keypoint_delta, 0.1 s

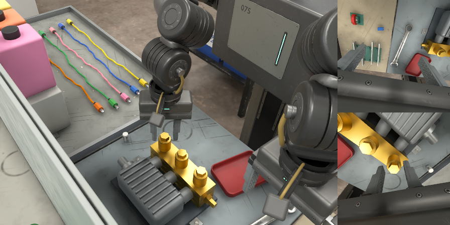R 1 537 483, 0 100 0, -100 0 -4, 39. L 178 433 230, 0 100 0, -59 0 81, 110. Camera 650, 1 69 72, 100 -2 0

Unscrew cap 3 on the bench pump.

R500500500493501469507501530 L500500500500500500500500501
